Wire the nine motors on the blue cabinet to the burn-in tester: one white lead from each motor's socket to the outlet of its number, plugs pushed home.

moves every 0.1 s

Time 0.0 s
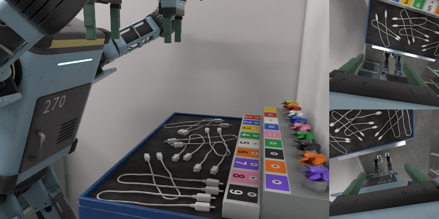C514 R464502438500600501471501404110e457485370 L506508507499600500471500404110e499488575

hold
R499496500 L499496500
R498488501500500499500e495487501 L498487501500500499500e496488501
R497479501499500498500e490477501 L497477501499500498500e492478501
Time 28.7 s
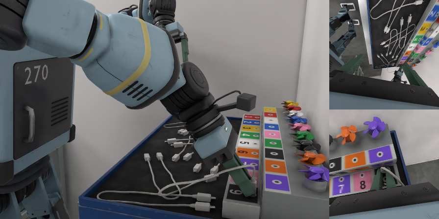C514 R539565373557581483470501405011e450490343 L501526488506586450589472463110e467487586

hold
R499499499500501500515
R499499499500501500507
hold
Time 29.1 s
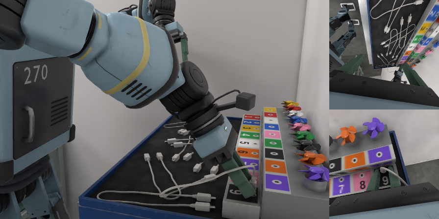C514 R539565372556581482469501405018e450490343 L501526488506586450589472463110e467487586

R500501501
R499499501
R492488503
R484475505
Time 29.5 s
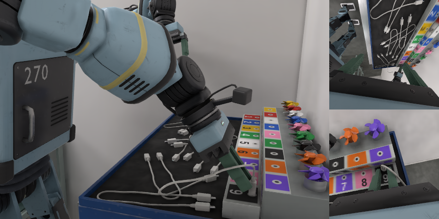C514 R537561374556581482469501405018e449488342 L501526488506586450589472463110e467487586

R479464507502502500500
R479460509507507499512
R485472513518518496500e487490490
R492490516529528495500e492504491
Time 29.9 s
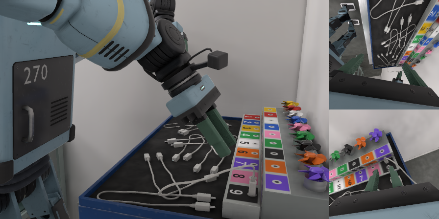C514 R529548379557581487453520414030e442481337 L501526488506586450589472463110e467487586

R496502518535532495500e495515491
R497503517536533496500
R496506517536533498500
R497506517535532499500
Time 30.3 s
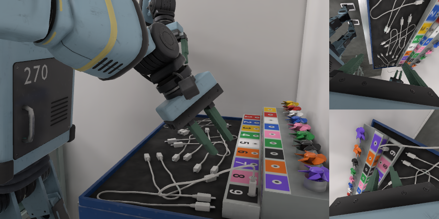C514 R528549385559581501426555460030e440489333 L501526488506586450589472463110e467487586

R498506517536532501500
R498506517536532502500e496518495
R497506517536532504500
R496506518537532506500
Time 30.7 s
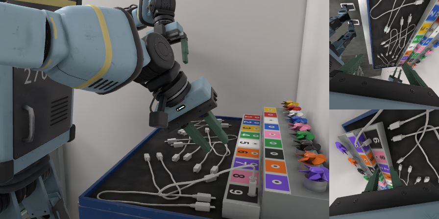C514 R526552394561577517424552539030e439497331 L501526488506586450589472463110e467486586

R496508517537531507500
R497509517536530508500
R498515516534527509500e497524499
R498521513529523508500e497524500
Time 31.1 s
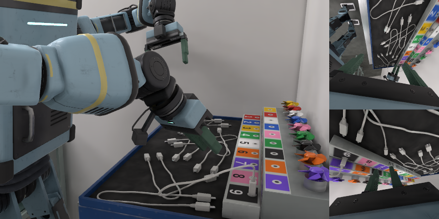C514 R525558401563572530448510585030e437508330 L501526488506586450589472463110e467486586

R498524507517514505500
R499523503
R500514501501500500500
R500506500
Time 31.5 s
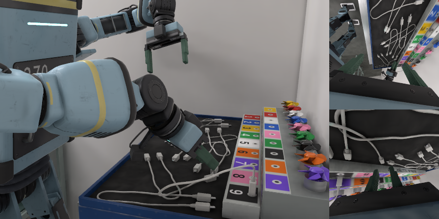C514 R525565402563571532454500589030e437515331 L501526488506586450589472463110e467487586

hold
hold
R501510500500500500496
R501520499501499500500
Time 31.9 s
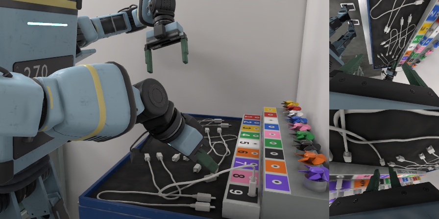C514 R525569402563571532454500589026e436516331 L501526488506586450589472463110e467487586

R501522499
R501516499
R500509501
hold
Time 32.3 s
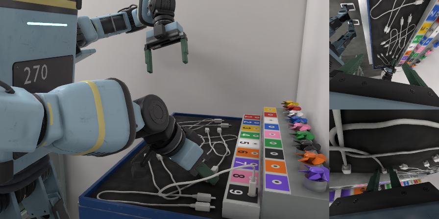C514 R526574401563570533454500589027e436520332 L501526488506586450589472463110e467487586

R500503500500500501474
R500503500500500501500
hold
hold
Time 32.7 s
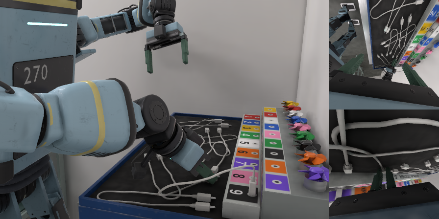C514 R526574401563570533454500589011e436520332 L501526488506586450589472463110e467487586

R498503503
hold
hold
hold
R500488501499499500500e502490499
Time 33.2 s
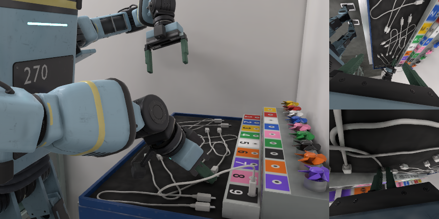C514 R526574401563570533454500589011e436520332 L501526488506586450589472463110e467487586

R501474501496497499500e504480498
R509465501485489495500
R514469501473480491500
R518473501466475489500
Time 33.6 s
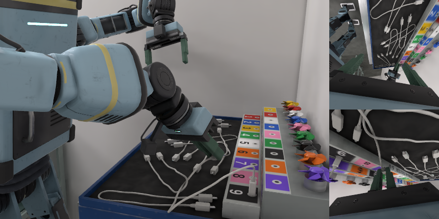C514 R530560402564573526438529572011e441509333 L501526488506586450589472463110e467487586

R520478501463472489500
R520481501462471490500e521468520
R520483501462471492500e519468522
R519485500462471494500e518470524
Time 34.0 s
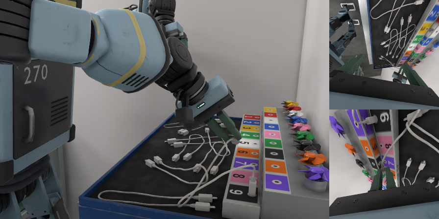C514 R538552402565575513425562521011e450496341 L501526488506586450589472463110e467486586

R519489500461471495500e517473525
R519493501461471496500e517477527
R520494501461471498500
R519496501461471500500
